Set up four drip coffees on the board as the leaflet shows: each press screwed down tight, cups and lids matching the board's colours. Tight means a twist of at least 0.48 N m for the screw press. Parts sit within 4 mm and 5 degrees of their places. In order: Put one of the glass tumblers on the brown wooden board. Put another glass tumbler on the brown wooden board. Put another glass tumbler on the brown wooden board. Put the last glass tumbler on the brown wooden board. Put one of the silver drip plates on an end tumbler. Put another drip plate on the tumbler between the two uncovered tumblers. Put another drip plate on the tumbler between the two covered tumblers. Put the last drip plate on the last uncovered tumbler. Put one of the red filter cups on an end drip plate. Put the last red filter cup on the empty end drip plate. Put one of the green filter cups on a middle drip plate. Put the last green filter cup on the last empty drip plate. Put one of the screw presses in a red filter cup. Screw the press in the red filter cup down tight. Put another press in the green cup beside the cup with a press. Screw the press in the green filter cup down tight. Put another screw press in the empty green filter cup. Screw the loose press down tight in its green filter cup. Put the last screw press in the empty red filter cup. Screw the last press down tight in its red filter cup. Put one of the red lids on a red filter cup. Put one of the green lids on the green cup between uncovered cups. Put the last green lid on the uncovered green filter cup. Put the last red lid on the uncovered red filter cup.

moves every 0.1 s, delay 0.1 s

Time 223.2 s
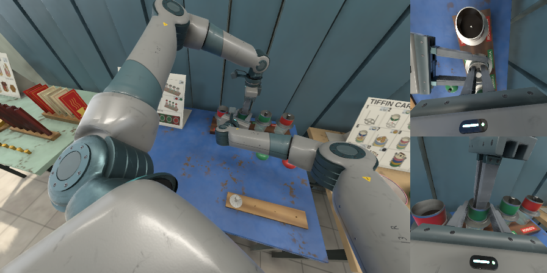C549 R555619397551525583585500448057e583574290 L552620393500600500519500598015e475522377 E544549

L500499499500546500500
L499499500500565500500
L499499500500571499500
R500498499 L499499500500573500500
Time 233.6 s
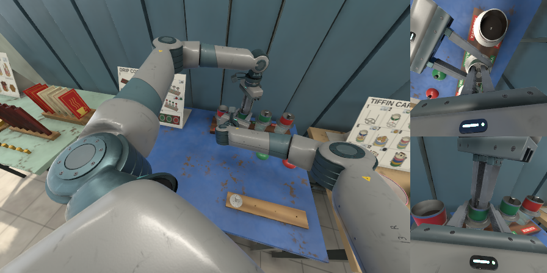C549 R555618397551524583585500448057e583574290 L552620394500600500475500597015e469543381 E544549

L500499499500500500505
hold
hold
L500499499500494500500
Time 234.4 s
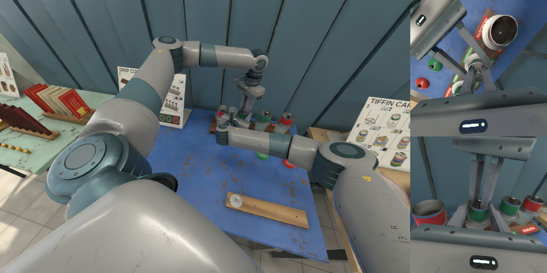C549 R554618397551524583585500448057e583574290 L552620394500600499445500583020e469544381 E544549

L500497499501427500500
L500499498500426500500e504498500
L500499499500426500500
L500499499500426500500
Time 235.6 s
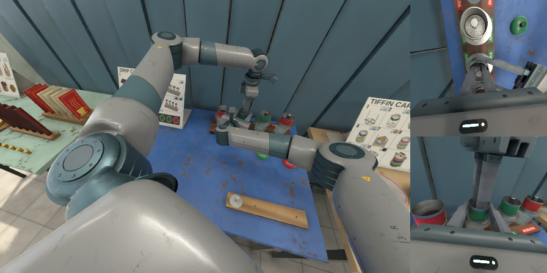C549 R554619397551524583585500448057e583574290 L552620394500600500510500401020e468540381 E544549

L500499498500426500500
L500499499500426500500
L500498499499426500500e505497500
L500498499499426500500
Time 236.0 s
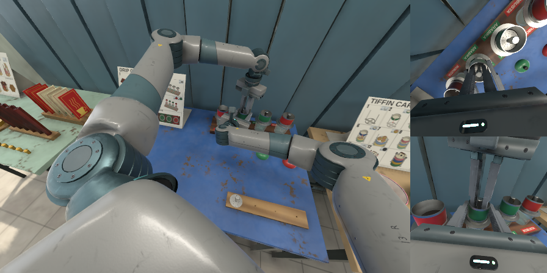C549 R554619397551524583585500448057e583574290 L552620394500600500582500442020e469538380 E544549

L500498498500426500500
L500499498500426500500e503496499
L500499498500426500500
L500499499500426500500
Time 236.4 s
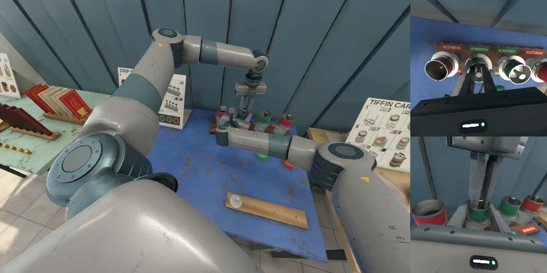C549 R554619397551524583585500448057e582574290 L552620394500600500599500513020e469538380 E544549

L500500498500427500500e504496499
L500500498500427500500
L500500498500428500500
L500500498500445500500
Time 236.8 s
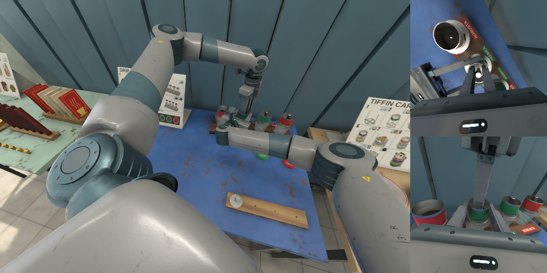C549 R554619397551524583585500448057e583574290 L552620394500600500556500583020e470536380 E544549

L500500499500468500480
hold
hold
hold
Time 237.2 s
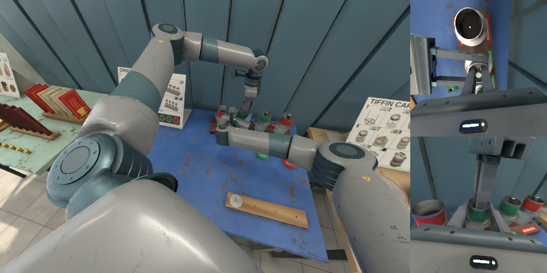C549 R554619397550524583585500448057e583574290 L552620394500600499520501598015e470535380 E544549

L500500499501502500500
L500500499501519500500e503500500
L500500499501542500500
L500500499500562500500
L500500499500571500500e502508501
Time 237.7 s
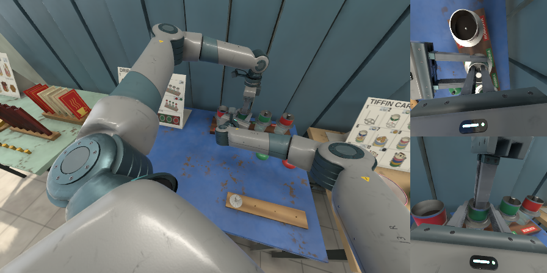C549 R555619397551524583585500448057e582574290 L552621394500600500537500593015e470535380 E544549

L500500499500574500500
L500500499500575500500e500504500
L500500499501575500500
L499500498500575500500
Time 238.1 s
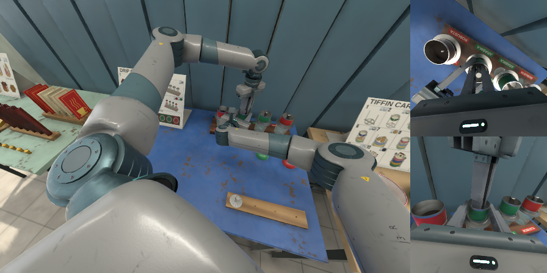C549 R554619397551524583585500448057e582574290 L552621394500600500597500526015e470537380 E544549

L499500498500574500500e502508501
L499500499500574500500
L500500499500574500500e501504500
L500500499500575500500
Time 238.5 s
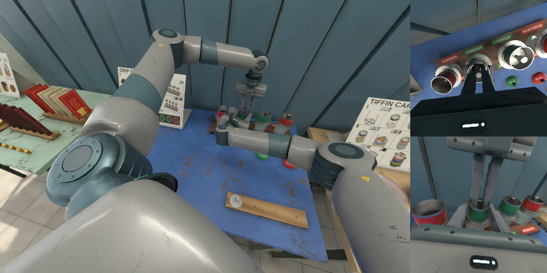C549 R554619397551524583585500448057e582574290 L552621394500600500589500454015e469539380 E544549

L499500499500575500500
L499500499500575500500e501507501
L499500499500575499500
L499500499500575499500e501505501
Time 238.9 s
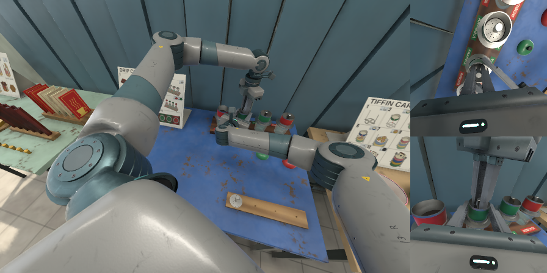C549 R554619397551524583585500448057e582574290 L552620394500600500523500403015e469540381 E544549

L499500499500574500500
L499500499500574500500
L499500499500574500500e501504500
L499500499500575500500
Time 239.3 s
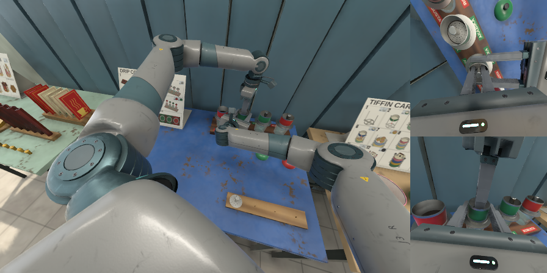C549 R554620397551524583585500448057e582575290 L552621394500600500434500425015e469543381 E544549

L499500499500575500500
L499500499500575500500e500504500
L500500499500574500500
L500500499500574500500
